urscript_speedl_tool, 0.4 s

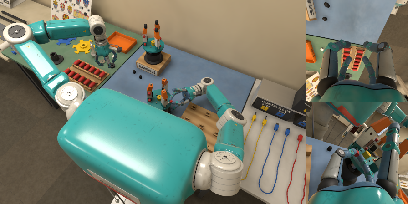R 82 813 569, -89 -1 -46, -46 4 89, 8, tips 0 -11 123, 85 0 118, 0 10 123, -84 0 118. L -252 708 744, 0 100 0, 43 0 -90, 44, tips 0 29 123, 29 0 123, 0 -29 123, -29 0 123. Base. Camera 932, -2 82 57, 100 2 0

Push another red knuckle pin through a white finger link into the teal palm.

speedl(in_tool([0.001, -0.001, 0.014, 0.00, 0.00, 0.00]), a=5) # right
rq_move(255) # right
set_thumb([0.000, 0.000, 0.000]) # right
set_index([0.000, 0.000, 0.000]) # right
set_middle([0.000, 0.000, 0.000]) # right
set_ring([0.000, 0.000, 0.000]) # right
speedl(in_tool([0.000, 0.000, 0.000, 0.00, 0.00, 0.00]), a=5) # left
rq_move(165) # left
set_thumb([0.000, 0.000, 0.000]) # left
set_index([0.000, 0.000, 0.000]) # left
set_middle([0.000, 0.000, 0.000]) # left
set_ring([0.000, 0.000, 0.000]) # left
set_base([0.000, 0.000, 0.000])
